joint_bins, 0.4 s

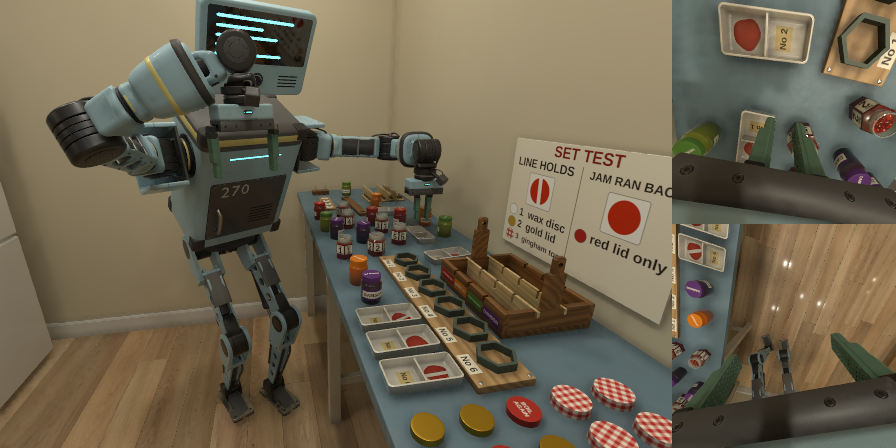R joints 136 36 -73 94 -73 115 -116, 488 -191 343, 0 0 -100, 0 -100 0, 110. L joints 107 69 -74 103 87 -95 3, 487 409 118, 0 0 -100, -51 -86 0, 22. Torso joints 373. Base. Camera 1134 -513 460, -72 62 -32, 65 76 -1

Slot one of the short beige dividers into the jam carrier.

128 128 128 127 128 128 127 255 128 127 128 127 128 128 128 51 128 75 160 128
